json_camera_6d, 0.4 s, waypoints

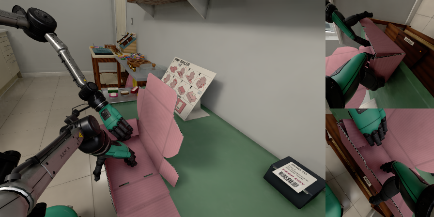R -166 200 500, -18 91 38, 63 -20 76, 96, tips 15 -8 123, 21 106 124, 3 106 124, -13 107 122, -28 104 102. L -170 103 656, 48 54 69, -42 -55 72, 46, tips 11 -21 123, 23 -81 125, 3 -84 125, -13 -75 122, -27 -77 109. Base. Camera 457, 9 -87 -49
{"right": {"position": [-0.166, 0.200, 0.500], "rotation": [-0.760, -0.373, 0.532, 0.625, -0.195, 0.756], "gripper": 0.096, "thumb": [0.015, -0.008, 0.123], "index": [0.021, 0.106, 0.124], "middle": [0.003, 0.106, 0.124], "ring": [-0.013, 0.107, 0.122], "little": [-0.028, 0.104, 0.102]}, "left": {"position": [-0.170, 0.103, 0.656], "rotation": [-0.766, 0.642, 0.038, -0.422, -0.546, 0.724], "gripper": 0.046, "thumb": [0.011, -0.021, 0.123], "index": [0.023, -0.081, 0.125], "middle": [0.003, -0.084, 0.125], "ring": [-0.013, -0.075, 0.122], "little": [-0.027, -0.077, 0.109]}, "base": [0.000, 0.000, 0.000]}

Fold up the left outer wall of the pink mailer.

{"right": {"position": [-0.169, 0.212, 0.503], "rotation": [-0.760, -0.378, 0.529, 0.614, -0.149, 0.775], "gripper": 0.096, "thumb": [0.016, -0.008, 0.124], "index": [0.022, 0.106, 0.124], "middle": [0.005, 0.107, 0.127], "ring": [-0.012, 0.106, 0.122], "little": [-0.028, 0.104, 0.102]}, "left": {"position": [-0.168, 0.113, 0.659], "rotation": [-0.731, 0.682, 0.003, -0.454, -0.490, 0.744], "gripper": 0.030, "thumb": [0.017, -0.046, 0.117], "index": [0.021, -0.064, 0.123], "middle": [0.004, -0.071, 0.123], "ring": [-0.013, -0.074, 0.122], "little": [-0.027, -0.077, 0.109]}, "base": [0.000, 0.000, 0.000]}
